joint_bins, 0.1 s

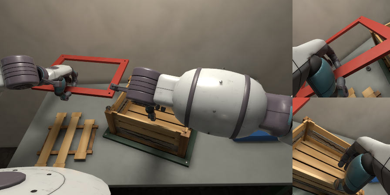R joints 149 38 -93 128 74 -91 96, 622 -31 233, -1 0 -100, 99 -11 -1, 35, tips 21 30 153, 30 86 154, 6 86 154. L joints -7 101 63 138 68 -81 70, 601 334 245, 13 3 -99, -97 -20 -13, 13, tips 24 -35 132, 27 -81 137, 9 -56 78. Torso joints 283. Base. Camera 191 -175 764, 65 27 -71, 36 -93 -3

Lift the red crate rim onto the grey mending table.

127 123 128 127 127 129 128 76 128 128 128 128 128 128 128 128 128 129 119 127 125 126 127 119 0 128 128 128 128 128 128 128 128 128 128 128 128 128
